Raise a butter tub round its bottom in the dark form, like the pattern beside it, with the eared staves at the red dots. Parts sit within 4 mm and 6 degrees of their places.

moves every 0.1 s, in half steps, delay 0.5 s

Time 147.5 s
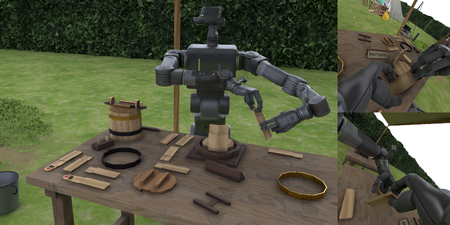C518 R598608592531586458549448430004t515538624i524556625m506557625r490543556l478542551e494579650 L610620583449550570574484566054t515488624i523419625m507418626r490460564l478461559e656590641

R453490473509502512500 L531530519473490476500
R455490473510502513500 L531528519473490476500
R458492472509502515500 L532526518474492475500
R463492473509500515500 L530524516475492473500
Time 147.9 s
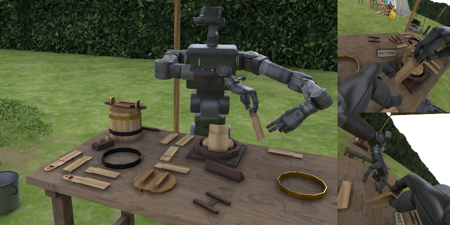C518 R590606587520591464550459424004t515538624i524556625m506557625r490543556l478542551e492569650 L618624582455571555566485574054t515488624i523419625m507418626r490460566l478461559e670587650

R469496475510500516500 L529522512473490473500
R476496479510498516500 L527520511473490473500
R482500484510498516500 L524518511474490475500
R488500486510496516500 L521518509475490473500
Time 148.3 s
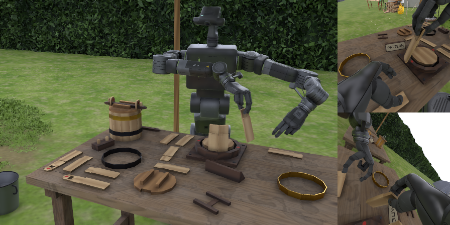C518 R580605581511595470552469420004t515538624i524556625m506557625r490543556l478542551e491564650 L625631585466586537558488580054t515488624i523419625m507418626r490460566l478461559e680585661

R490500487510494516500 L515520507475490473500
R492500491510494513500e532492498 L512522507476492476500
R494498498505496507500 L506512505484496485500e507494511
L502504504
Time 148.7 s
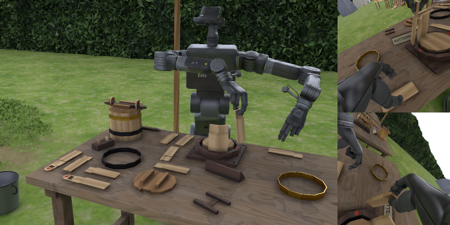C518 R575605576501597477555480419004t515538624i524556625m506557625r490543556l478542551e493561650 L631636587480596521552492585054t515488624i523419625m507418626r490460566l478461559e685583668

Rt500510497m500495497
hold
hold
L491496505500498500500
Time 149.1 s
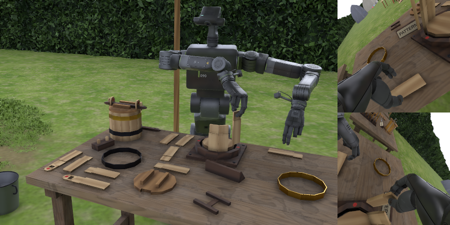C518 R572606573492598484559492420004t515538624i524556625m506557625r490543556l478542551e500560649 L636641587498600503545499589054t515488624i523419625m507418626r490460566l478461559e689582673

L482496506
L484498508
hold
hold
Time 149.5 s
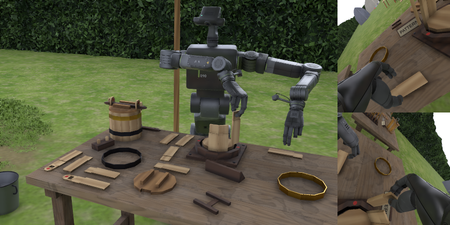C518 R572605573491598484560493420004t514538624i524556625m506557625r490543556l478542551e500560649 L636642587500600500544500590054t515488624i523419625m507418626r490460566l478461559e689581674

L499496502
hold
hold
R499510504505502504500 L499534502
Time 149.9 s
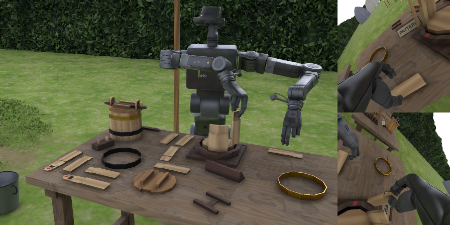C518 R572606573491598484560493420004t514538624i524556625m506557625r490543556l478542551e500560649 L634642588500600500543500590054t515488624i523419625m507418626r490460566l478461559e689581673

R497520508509504507500 L499568502499500502500
R497524510509502507500 L499574502
R494518511 L499550502t500497500i500503500m500503499
R492514514 L498528503t500491500i500508500m500509499
R489512514 L498516503t500488500i500512500m500512500
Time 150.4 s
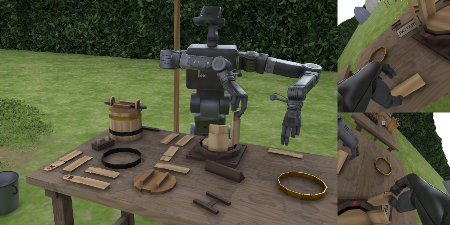C518 R572606573491598485560493420004t514538624i524556625m506557625r490543556l478542551e500560649 L634642588500600500543500590054t515488624i523419625m507418626r490460566l478461559e689581673

R490512513 Lt500489500i500511500m500512500
R491514511 Lt500499500i500499500m500499500
R494516508 L500502503t501494499i500500499m500499499r500500498l500500499
R496518505 Lt501489498i499502499m499501498r500500497l501500497
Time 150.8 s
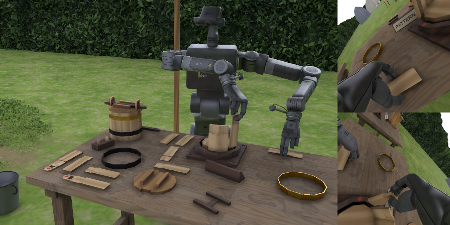C518 R572611575486599490559500419004t514538624i524556625m506557625r490543556l478542551e502561649 L634655588499600500543500590051t515486624i523421625m507420625r490460566l478461559e687585672

R498514506498500499500 Lt501490498r500500497
R495510506495500496500 L499496502t501489498i499506499m500506499r500500497l501499497
R493504505494500495500 L499478502r500500497
R493502505494500495500 L499458502i500507499r500500497l500500498
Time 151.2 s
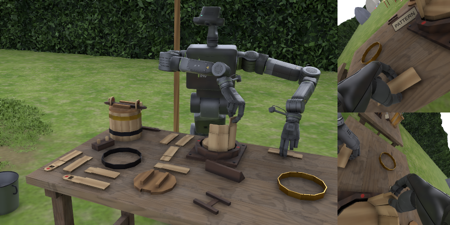C518 R570614577486599490559500419004t514538624i524556625m506557625r490543556l478542551e499562649 L634657588500600500543500590041t515482625i524426626m507426626r490460566l478461559e687586672

R495500506 L498454503i500506499r500500497l500500498
L498464503l500500498
L500480503r500499498l500499498
hold
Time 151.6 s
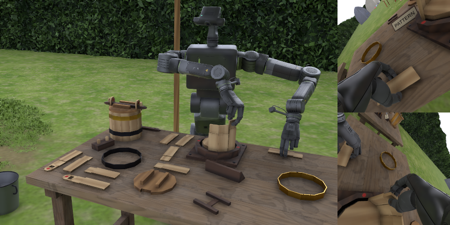C518 R569617577488599488559497419004t514538624i524556625m506557625r490543556l478542551e497564649 L634657588500600500543500590039t515480624i523426625m506426625r490460562l479460556e687586672

hold
Lr500499499l500499498
hold
R498502503 L486486504495502493500
